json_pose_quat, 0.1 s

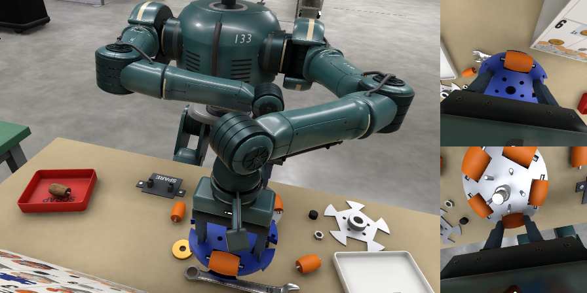R 319 151 887, 0 0 -100, 0 -100 0, 43. L 557 139 953, 0 0 -100, 0 -100 0, 82. Base. Camera 837 174 1369, -78 -17 -61, -25 97 5
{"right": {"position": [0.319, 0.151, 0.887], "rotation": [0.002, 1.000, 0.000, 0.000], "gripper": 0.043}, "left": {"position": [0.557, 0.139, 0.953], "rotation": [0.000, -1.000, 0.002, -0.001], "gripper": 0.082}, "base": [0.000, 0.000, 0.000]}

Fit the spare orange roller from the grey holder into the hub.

{"right": {"position": [0.319, 0.151, 0.878], "rotation": [0.002, 1.000, 0.000, 0.001], "gripper": 0.031}, "left": {"position": [0.557, 0.138, 0.956], "rotation": [0.000, -1.000, 0.002, 0.002], "gripper": 0.070}}
